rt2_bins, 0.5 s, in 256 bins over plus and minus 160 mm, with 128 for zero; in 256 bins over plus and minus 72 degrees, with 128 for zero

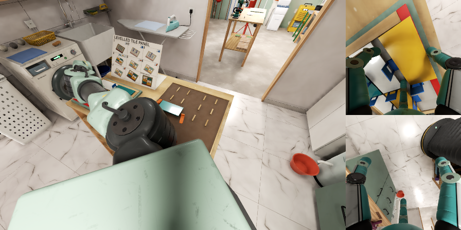R 344 -477 267, 0 0 -100, 0 100 0, 142, tips 0 -82 147, 71 41 147, -71 41 147. L -157 777 42, 10 -8 -99, -71 -70 -1, 110, tips 0 63 146, 53 -31 146, -55 -32 146. Base. Head 71 50. Camera 47 73 643, 21 61 -76, 95 -33 0

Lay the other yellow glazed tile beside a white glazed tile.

0 128 128 128 128 128 128 0 128 128 128 128 128 128 128 128 128 129 126 132 141 134 127 58 128 128 128 128 128 128 131 128 128 128 128 128 128 128
